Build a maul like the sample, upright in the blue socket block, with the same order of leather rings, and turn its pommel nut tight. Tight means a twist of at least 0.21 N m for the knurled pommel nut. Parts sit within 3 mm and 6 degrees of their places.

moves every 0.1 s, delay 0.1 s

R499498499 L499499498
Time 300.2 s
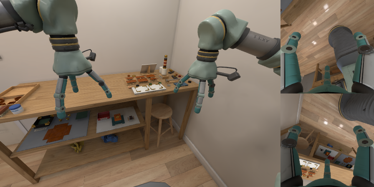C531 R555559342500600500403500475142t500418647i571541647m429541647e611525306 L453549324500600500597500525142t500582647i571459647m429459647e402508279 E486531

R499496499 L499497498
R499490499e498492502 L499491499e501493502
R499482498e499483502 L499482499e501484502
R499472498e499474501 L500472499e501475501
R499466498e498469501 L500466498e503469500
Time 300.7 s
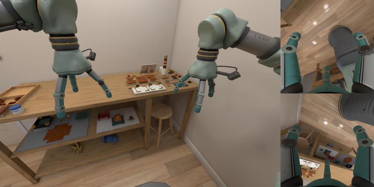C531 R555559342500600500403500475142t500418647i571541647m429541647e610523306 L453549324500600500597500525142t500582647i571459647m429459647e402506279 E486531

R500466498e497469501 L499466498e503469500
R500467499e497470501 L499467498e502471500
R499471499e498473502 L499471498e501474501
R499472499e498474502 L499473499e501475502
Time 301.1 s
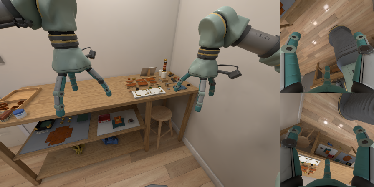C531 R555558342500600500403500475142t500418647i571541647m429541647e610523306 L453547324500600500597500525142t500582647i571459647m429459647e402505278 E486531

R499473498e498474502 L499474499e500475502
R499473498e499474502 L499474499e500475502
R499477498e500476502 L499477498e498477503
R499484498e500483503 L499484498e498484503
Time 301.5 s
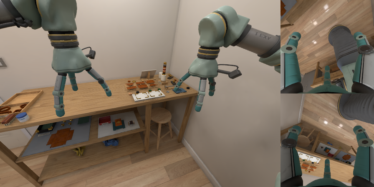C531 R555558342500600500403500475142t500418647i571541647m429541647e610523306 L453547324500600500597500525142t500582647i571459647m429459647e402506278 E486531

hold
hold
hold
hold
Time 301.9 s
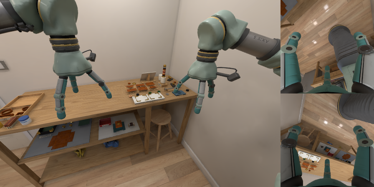C531 R555560342500600500403500475142t500418647i571541647m429541647e611525306 L453549324500600500597500525142t500582647i571459647m429459647e402508279 E486531

hold
hold
hold
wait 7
R507506490t500502500i499499500m501499500 L498490501500496500500t500498500i498501500m502501500
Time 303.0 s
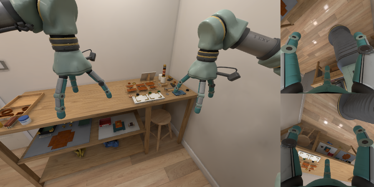C531 R555560342500600500403500475142t500418647i571541647m429541647e611525306 L453549324500600500597500525142t500582647i571459647m429459647e402508279 E486531

R517514481t500510500i492495500m508495500 L496481506500490500500t500490500i491505500m509505500
R528525470t500512500i490494500m510494500 L493470513500484500500t500488500i490506500m510506500
R535533463t500511500i491495500m509495500 L490464519500480500500t500489500i490506500m510506500
R539538458t500507499i491495499m509495499 L487464526500478500500t500493500i491505500m509505500
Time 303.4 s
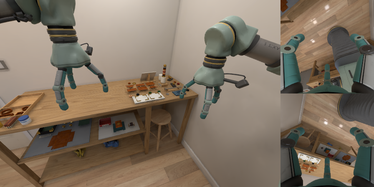C531 R563566334500600500403500475124t500430647i561535647m439535647e619532300 L451542328500600499592500538124t500570647i561465647m439465647e406503278 E486531

R540541457t500506500i491495500m509495500 L484468532501476500500t500494500i490506500m510506500
R539542457t500505500i491495500m509495500 L481478537501476500500t500495500i490506500m510506500
R538542458t500506500i490494500m510494500 L478489540501476500500t500494500i490505500m510506500
R538542458t500507500i490494500m510494500 L478502541501476500500t500493500i490506500m510506500
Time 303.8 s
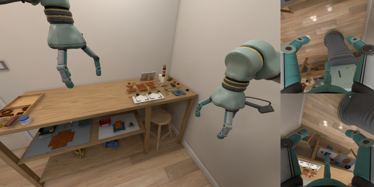C531 R575580321500600500403500475104t500437647i551529647m449529647e632545287 L445533340501600500579500561102t500563647i549472647m451472647e415500280 E486531

R538542457t500508500i490494500m510494500 L479512540500476500500t500492500i490506500m510506500
R539542457t500508500i490494500m510494500 L481523537500476501500t500492500i490506498m510506498
R539542457t500508500i490494500m510494500 L482530533500476501500t500492499i490506493m510506493
R539541457t500508500i490494500m510494500 L485536528501476501500t500491499i490506489m510506489
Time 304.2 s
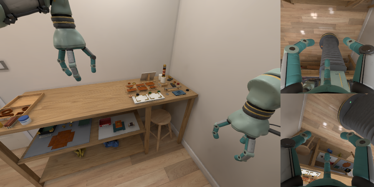C531 R588595308499600500403499475079t500447647i539522647m461522647e640561267 L439539353500600499560500580076t500553647i537479645m463479645e423505288 E486531

R539541457t500508500i495498500m505498500 L486540524501476500500t500491500i489506488m511506488
R540539456500500499500t500511500i495498500m505498500e503525418 L489543520501477500500t500488494i490506492m510505492
R540537456t500512500e498519415 L490545517501477500500t500488491i490506496m510505496
R538532458t500502500i494497499m506497499e492512422 L492546514500477500500t500488488i491505499m509505499
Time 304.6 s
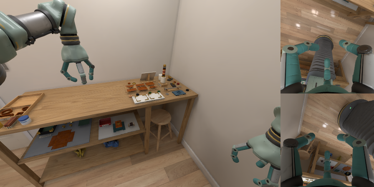C531 R601608294499600500403499475061t500459647i532519647m468519647e642572241 L435553361500600500536500593048t500539642i524486633m476486633e421515294 E486531

R534526463t500509498i486491496m514491496 L493546511500476500500t500488491i495503499m505503499
R527517471t500503499i497498499m503498499 L494543509500478500500t500491495i496502500m504503500
R519510479t500510498i493496498m507496498 L496538506501481500500t500493498
R511504487t500500501i508504502m492504502 L497529504501486500500t500495500
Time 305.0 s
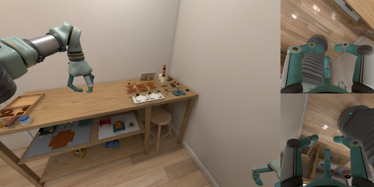C531 R612616284500600500403500475045t500465646i525514645m476514645e639574222 L434568365500600500512500599031t500527633i519489633m481489633e417524298 E486531

L497520502501490500500t500495500
L498511500500494500500i499501499m501500499
Lt500496499i496502498m504502498
R499498499t500499500i501501500m499501500 Lt500498500i500500499m500500499
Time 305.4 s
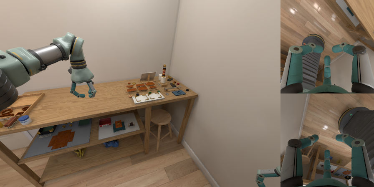C531 R613616283500600500403500475055t500465647i531517647m469517647e638574219 L433573365500600500503500600025t500522633i517490632m483490632e415527298 E486531

Li501500500m499500500
Li502499501m498499501
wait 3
R499497498 L499498497
L499498496
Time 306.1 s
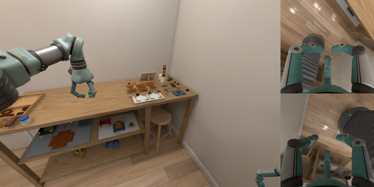C531 R613616283500600500403500475056t500464647i531518647m469518647e638574219 L433573365500600500503500600025t500521633i518490633m482490633e415527298 E486531

hold
hold
hold
hold
B501500499
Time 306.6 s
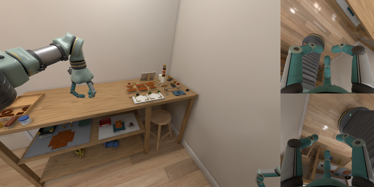C531 R613616283500600500403500475056t500464647i531518647m469518647e638574219 L433573365500600500503500600025t500521633i518490633m482490633e414527298 E486531

B504499497
B509498494
B515496490
B521495485
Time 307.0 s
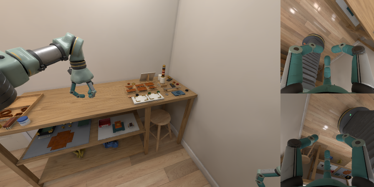C530 R613616283500600500403500475056t500464647i531518647m469518647e638574221 L433573365500600500503500600025t500521633i518490633m482490633e415527300 E486531

B527493481
R499499500 B532492478
B537491474
B542490471
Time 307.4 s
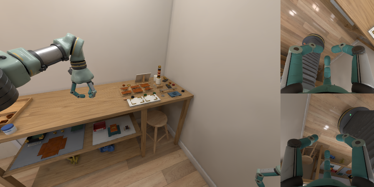C531 R613616283500600500403500475056t500464647i531518647m469518647e638574221 L433573365500600500502500600025t500521633i518490633m482490633e416527301 E486531

B546488468
B550487465
B553486462
B557485460
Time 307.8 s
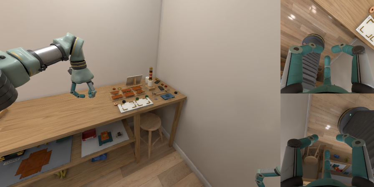C531 R613616283500600500403500475056t500464647i531518647m469518647e638574221 L433573365500600500503500600025t500521633i518490633m482490633e416527303 E486531

B560484458
B562483456
B563483455
B565483454
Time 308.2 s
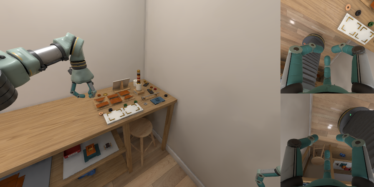C531 R613616283500600500403500475056t500464647i531518647m469518647e638574221 L433573365500600500503500600025t500521633i518490633m482490633e416527303 E486531

B566482454
B566482453
B566482454
B565483454
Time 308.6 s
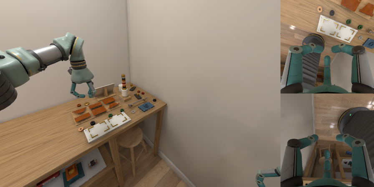C531 R613616283500600500403500475056t500464647i531518647m469518647e638574220 L433573365500600500503500600025t500521633i518490633m482490633e416527303 E486531

B564483455
B562483456
B560484458
B557485460
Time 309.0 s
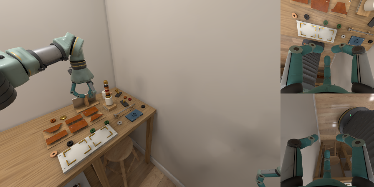C531 R613616282500600500403500475056t500464647i531518647m469518647e638574220 L433573365500600500503500600025t500521633i518490633m482490633e416527302 E486531

B553486462
B550486464
B546488467
B542489470
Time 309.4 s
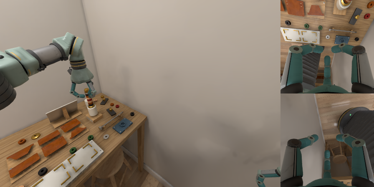C531 R613616282500600500403500475056t500464647i531518647m469518647e638574219 L433573365500600500503500600025t500521633i518490633m482490633e415526300 E486531

B537491474
B533492478
B527494481
B521495485
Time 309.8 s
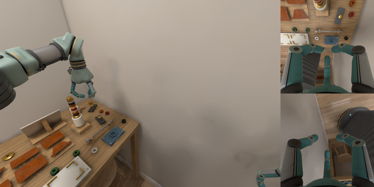C531 R613616282500600500403500475056t500464647i531518647m469518647e638574218 L433573364500600500503500600025t500521633i518490633m482490633e414526299 E486531

B515496489
B510497493
hold
hold
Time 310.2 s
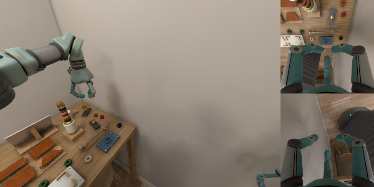C531 R613616282500600500403500475056t500464647i531518647m469518647e638574218 L433573364500600500503500600025t500521633i518490633m482490633e414526297 E486531

hold
hold
hold
hold
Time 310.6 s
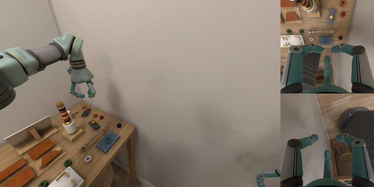C531 R613616283500600500403500475056t500464647i531518647m469518647e638574220 L433573365500600500503500600025t500521633i518490633m482490633e414527298 E486531

hold
hold
hold
L499510497
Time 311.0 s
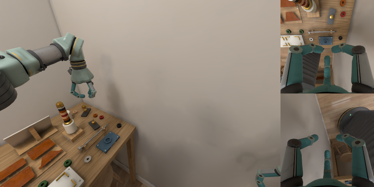C531 R613616283500600500403500475056t500464647i531518647m469518647e638574219 L433573365500600500503500600025t500521633i518490633m482490633e414527298 E486531

L500523496
L500541496
L500551496
L500558496
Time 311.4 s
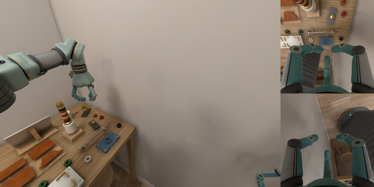C531 R613616283500600500403500475056t500464647i531518647m469518647e638574219 L433581364500600500503500600025t500521633i518490633m482490633e410533298 E486531

L500560495
L501560495
L501559496501499500500
L500554497
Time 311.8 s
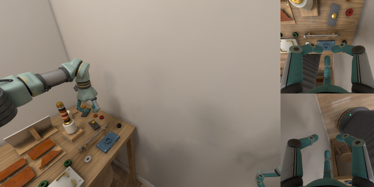C531 R613616283500600500403500475056t500464647i531518647m469518647e638574219 L434601363500600500503500600025t500521633i518490633m482490633e405544299 E486531

L500547497
L500536497
L500525498
L499514498
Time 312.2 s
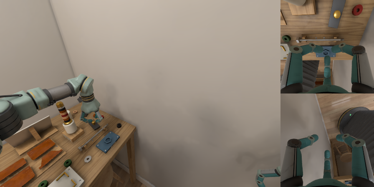C531 R613616283500600500403500475056t500464647i531518647m469518647e638574219 L434616363500600500501500600025t500521633i518490633m482490633e403553299 E486531

hold
hold
hold
hold
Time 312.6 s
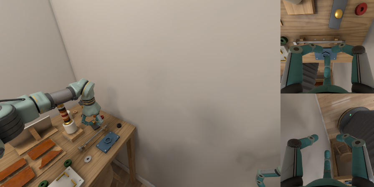C531 R613616283500600500403500475056t500464647i531518647m469518647e638574219 L434619363500600500502500600025t500521633i518490633m482490633e403554299 E486531

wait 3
L500508499
L500517499
L500525498
L500527498
L500527498
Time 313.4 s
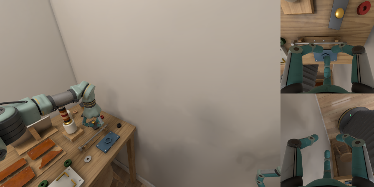C531 R613616283500600500403500475056t500464647i531518647m469518647e638574219 L434625363500600500501500600025t500521633i518490633m482490633e403558299 E486531

L500527498500499499500
L500526498
L500524499
L499519499500500500500
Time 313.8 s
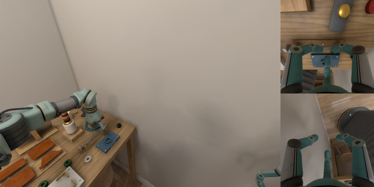C531 R613616283500600500403500475056t500464647i531518647m469518647e638574219 L434634363501600500501500600025t500521633i518490633m482490633e404564300 E486531

L499514499
L499508498
L500505498
hold
